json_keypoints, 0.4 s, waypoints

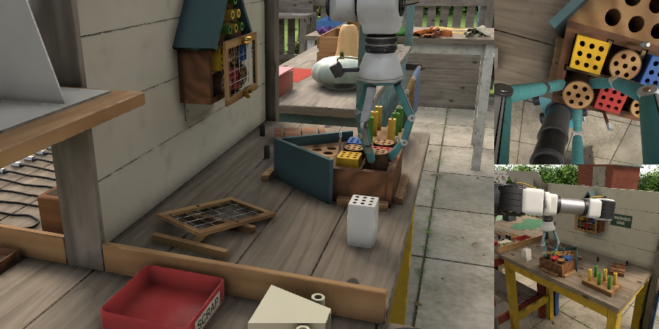R 382 -213 948, -1 1 -100, -67 -74 0, 39, tips 0 -24 198, 23 14 199, -23 15 199. Base. Camera 738 821 1310, -9 -94 -34, -99 10 -2
{"arm": {"points": [383.6, -214.6, 1068.1, 401.7, -190.9, 948.2, 362.2, -235.0, 948.1], "thumb": [0.0, -24.0, 198.3], "index": [23.1, 14.2, 199.0], "middle": [-22.5, 14.7, 199.1]}, "base": [0.0, 0.0, 0.000]}

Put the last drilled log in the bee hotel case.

{"arm": {"points": [384.0, -214.9, 1055.2, 397.3, -196.7, 935.2, 367.5, -229.8, 935.2], "thumb": [0.0, -8.9, 194.2], "index": [2.3, 4.7, 192.9], "middle": [1.2, 2.0, 191.1]}, "base": [0.0, 0.1, 0.000]}
